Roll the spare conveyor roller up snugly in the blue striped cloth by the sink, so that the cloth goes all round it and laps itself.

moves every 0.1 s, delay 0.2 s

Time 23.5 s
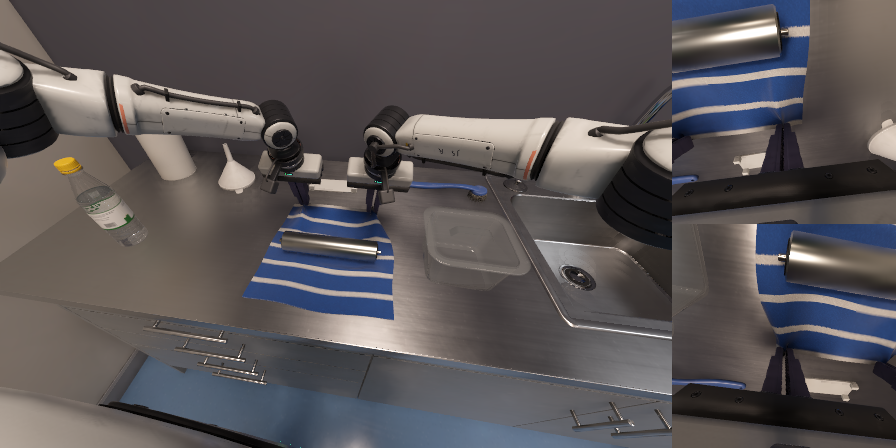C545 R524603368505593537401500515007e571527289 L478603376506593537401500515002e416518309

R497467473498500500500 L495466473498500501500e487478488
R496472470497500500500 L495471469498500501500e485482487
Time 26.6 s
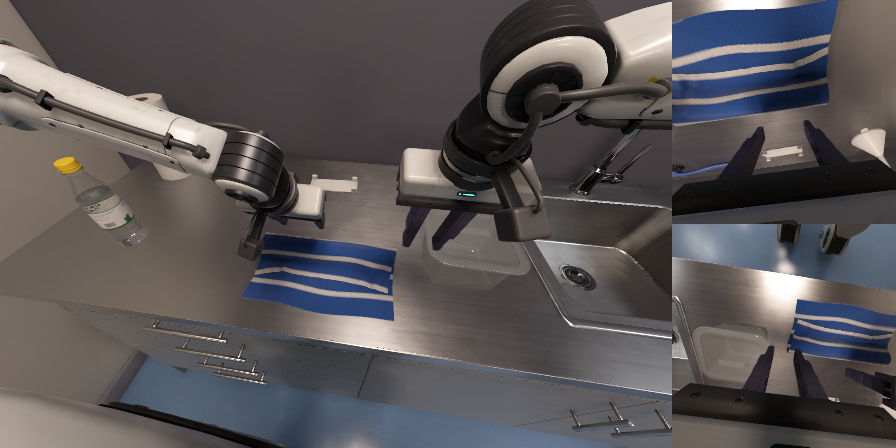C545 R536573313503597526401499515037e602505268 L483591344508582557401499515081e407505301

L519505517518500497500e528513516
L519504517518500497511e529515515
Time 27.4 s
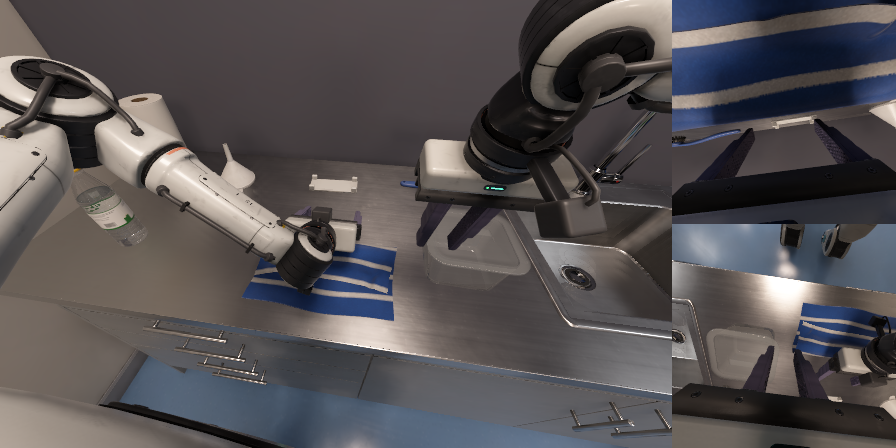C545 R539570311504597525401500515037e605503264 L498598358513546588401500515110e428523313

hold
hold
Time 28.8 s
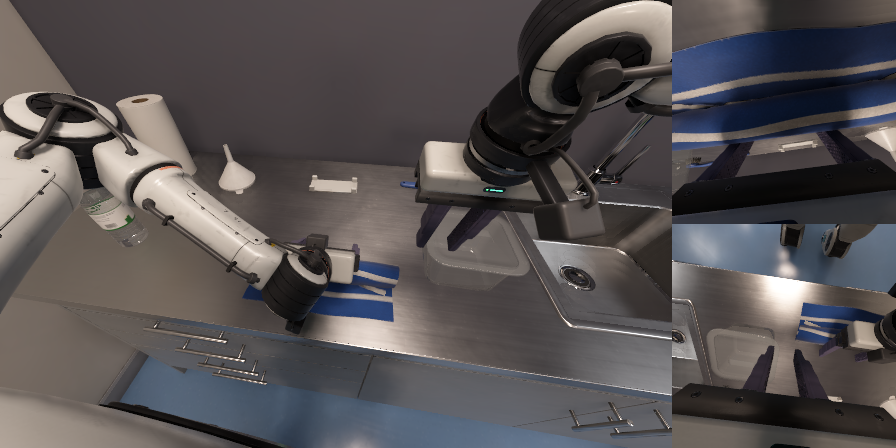C545 R539571311504597525401500515037e606503264 L495604336511565575401500515110e425530314

L496490471483500503500e490484496
L495489473482500503500e490486494
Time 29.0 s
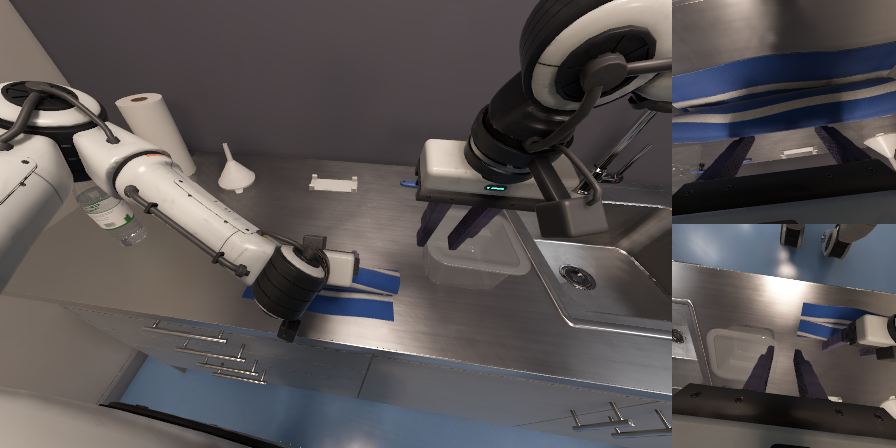C545 R539570311504597525401500515037e606503264 L494603331511571570401500515110e424528313

L496492479482500503500e488489495
L498495485481500503500
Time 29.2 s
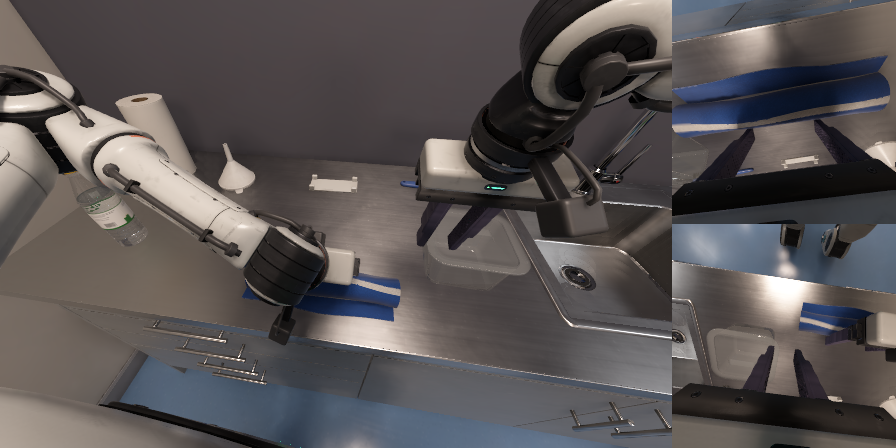C545 R539570311504597526401500515037e606503264 L493600323509581558401500515110e422524312

L498497488481499503500
L498498488481500503500
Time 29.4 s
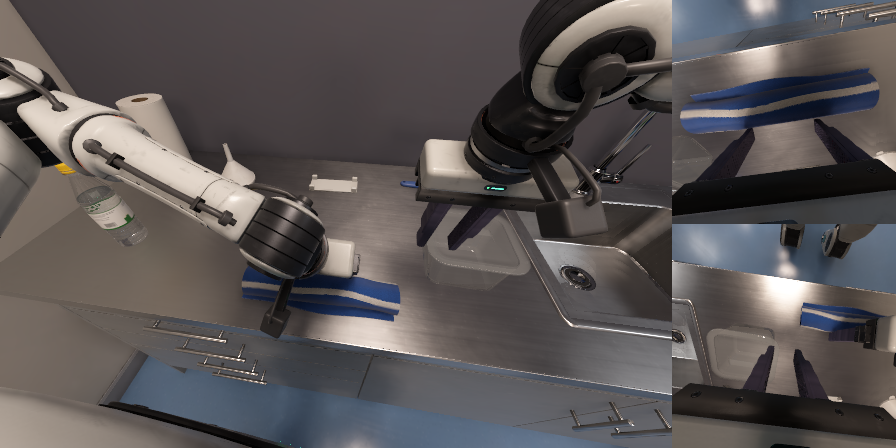C545 R539570311504597526401500515037e606503264 L492599319507588546401500515110e419522311

L498498487481500503500
L498499486481500503500
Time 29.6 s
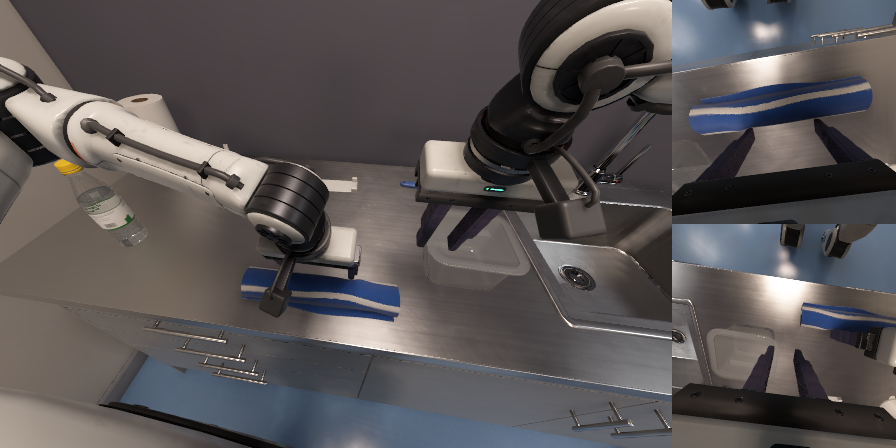C545 R539570311504597525401500515037e606503264 L492598316505594533401500515110e417521310

L498501485482500503500
L497502484484500502500
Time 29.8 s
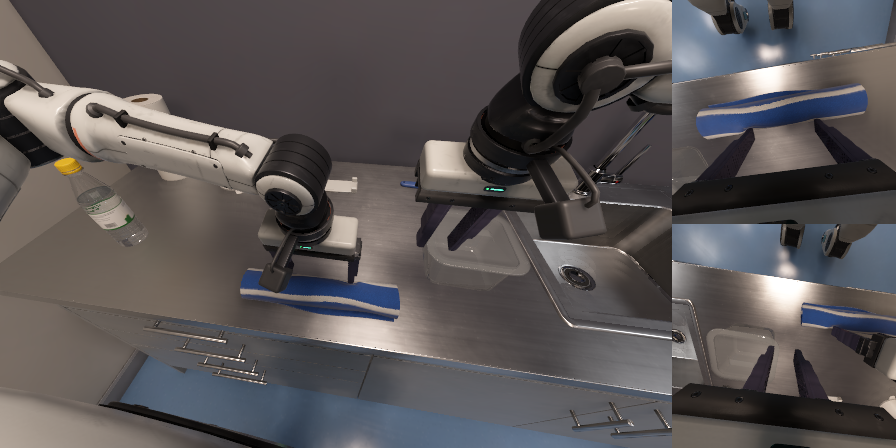C545 R539570311504597525401500515037e606503264 L492597313503598519401500515110e416522310

L496501479490500501500
L496502476
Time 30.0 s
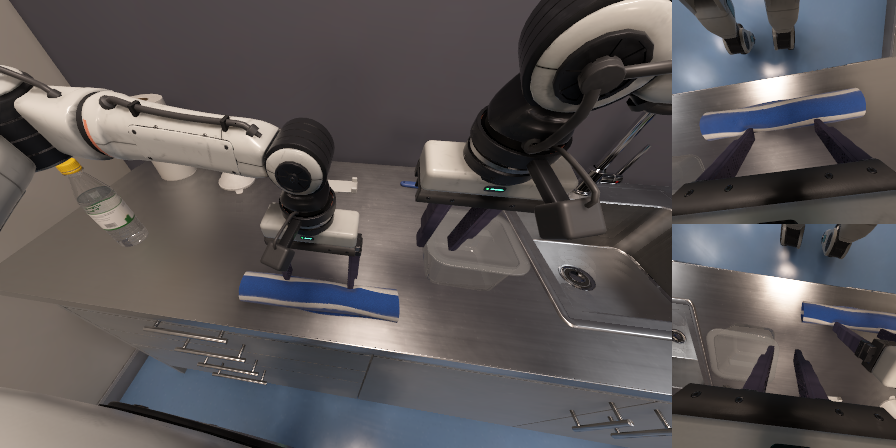C545 R539570311504597525401500515037e606503264 L491597310501600506401500515110e416523310

L496502478e500497499
L497503482e500497499
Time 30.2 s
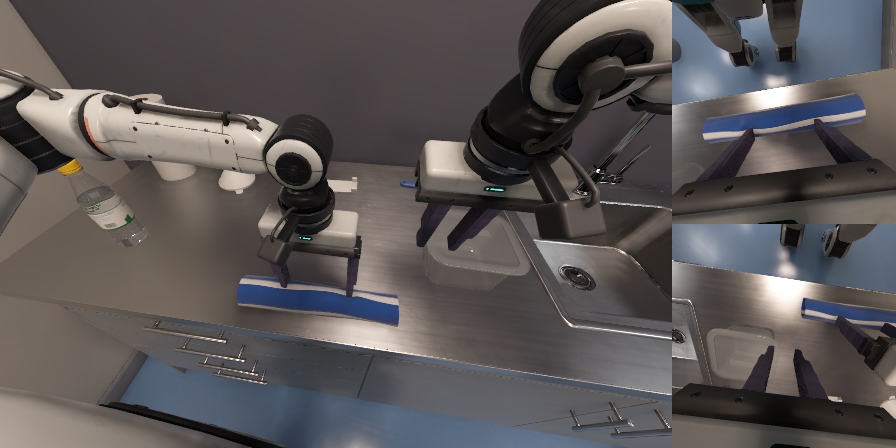C545 R539570311504597525401500515037e606503264 L491597305500600500401500515110e416524310

L497503484e500498499
L497503484
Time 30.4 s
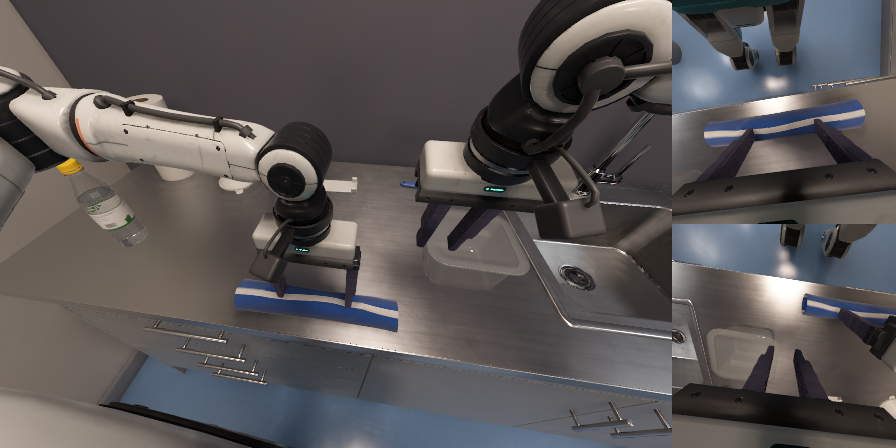C545 R539570311504597526401500515037e606503264 L490597301500600500401500515110e416523310

L497504484
L497504485
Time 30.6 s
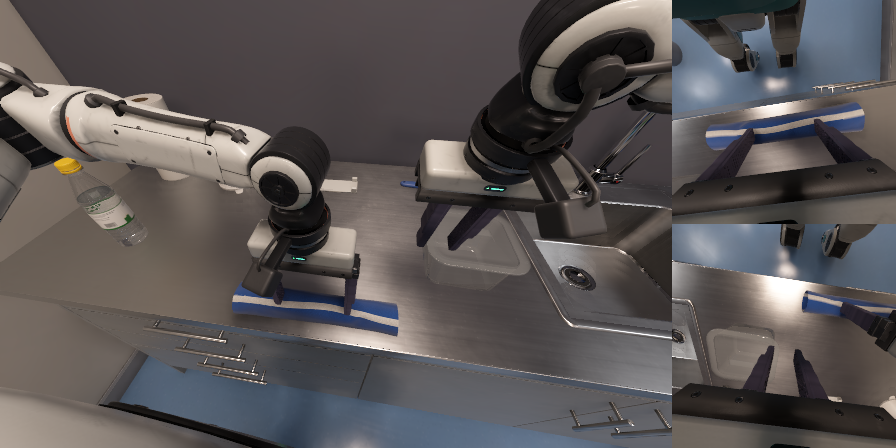C545 R539570311504597525401500515037e606503264 L489597297500600500401500515110e416522310

L498504491
hold
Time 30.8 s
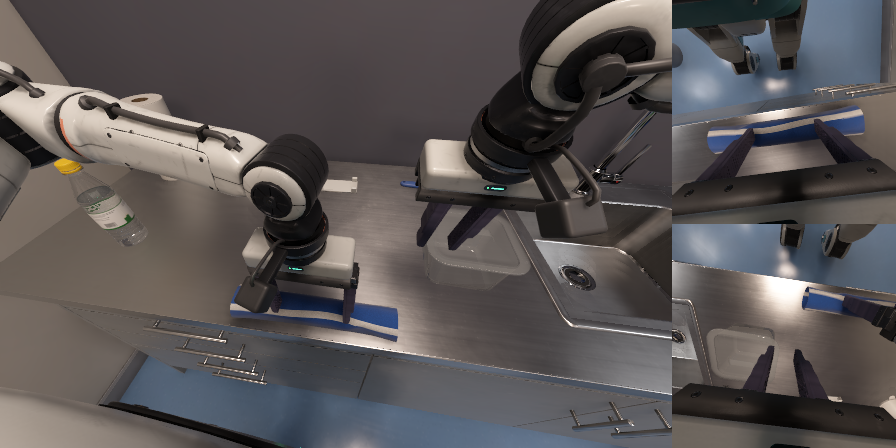C545 R539570311504597526401500515037e606503264 L489597295500600500401500515110e416522310

hold
L500497500
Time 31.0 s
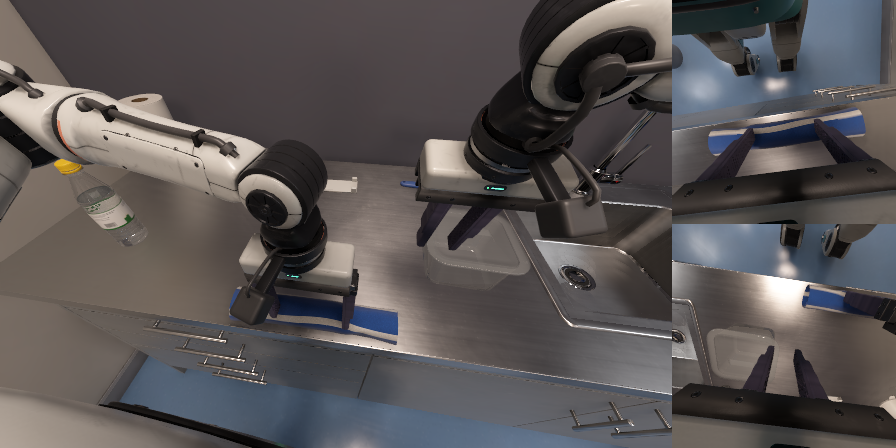C545 R539570311504597526401500515037e606503264 L489597292500600500401500515110e416522310

L500489500500500500509
L500472500
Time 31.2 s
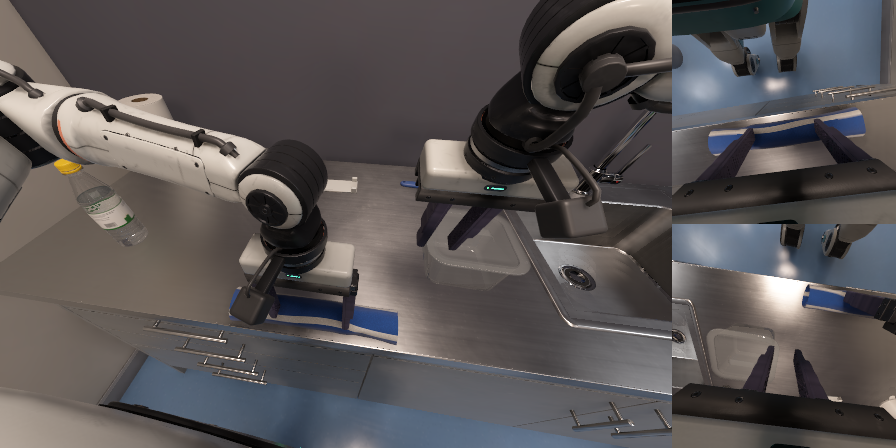C545 R539570311504597526401500515037e606503264 L489597292500600500401500515110e416522310

L499457500500500500518
L499451500
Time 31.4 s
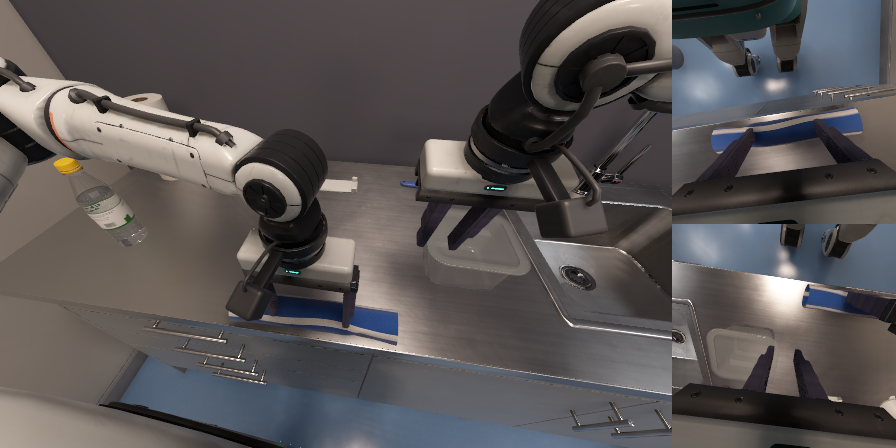C545 R539570311504597525401500515037e606503264 L489593292500600500401500515110e416521310

L500455500
L500473500
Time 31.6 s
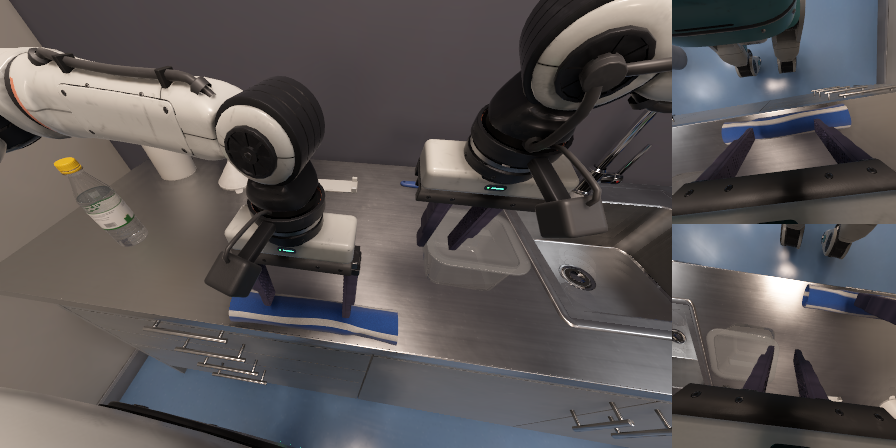C545 R539570311504597525401500515037e606503264 L489586292500600500401500515110e415517308

L500491500
hold
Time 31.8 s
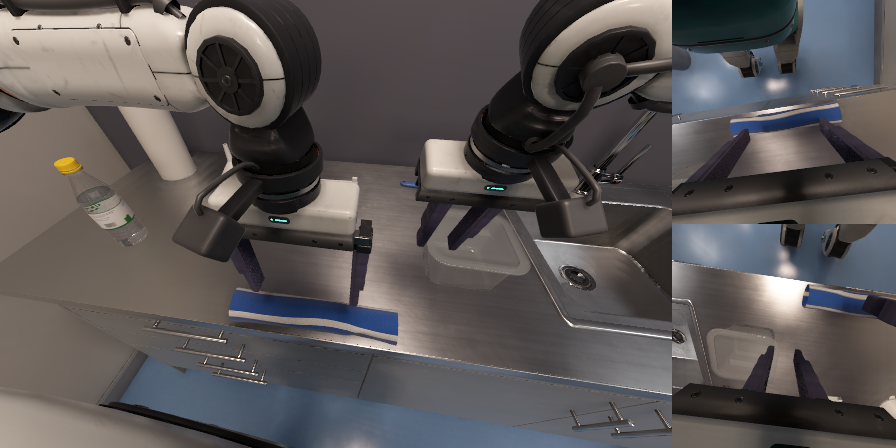C545 R539570311504597525401500515037e606503264 L489574292501600500401501515128e415512307

hold
hold
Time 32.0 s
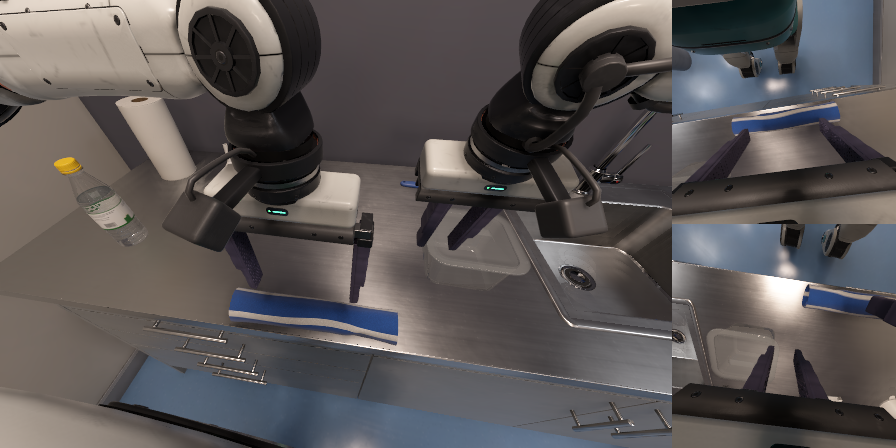C545 R539570311504597525401500515037e606503264 L489573292500600500401500515128e415511306

hold
hold
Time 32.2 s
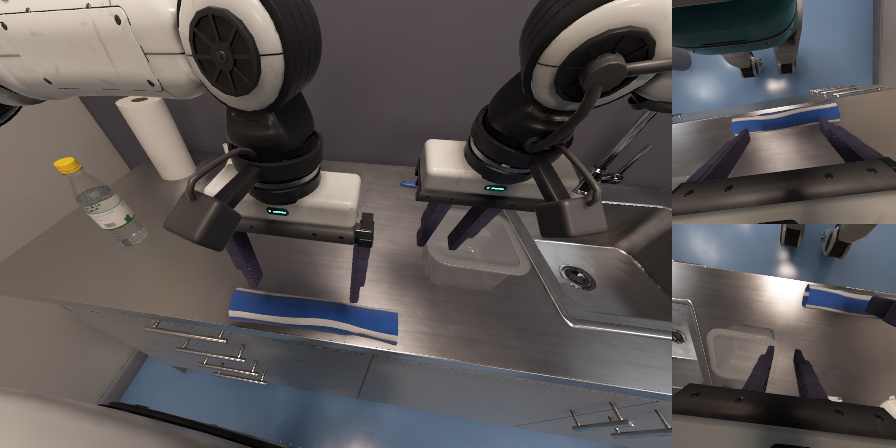C545 R539570311504597525401500515037e606503264 L489573292500600500401500515128e415511306

hold
hold
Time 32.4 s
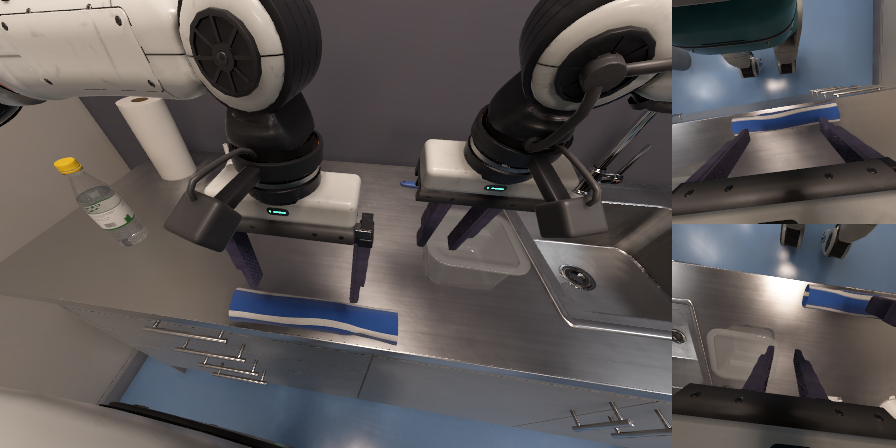C545 R539570311504597525401500515037e606503264 L489573292500600500401500515128e415511306

hold
hold
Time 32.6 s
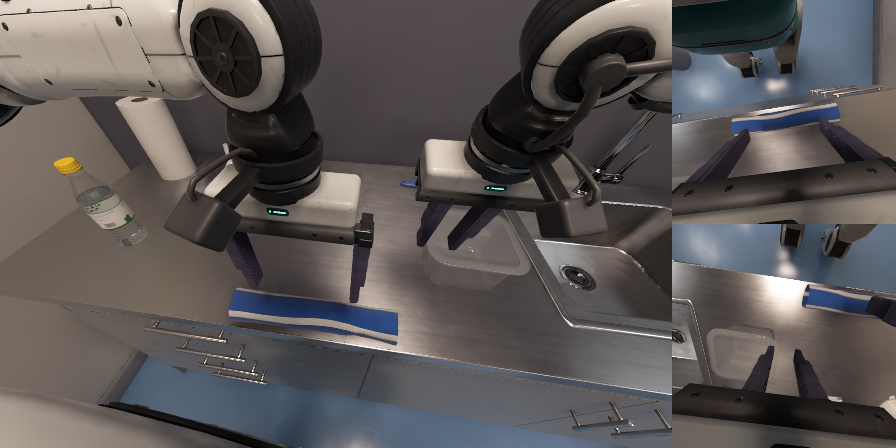C545 R539570311504597525401500515037e606503264 L489573292500600500401500515128e415511306

done
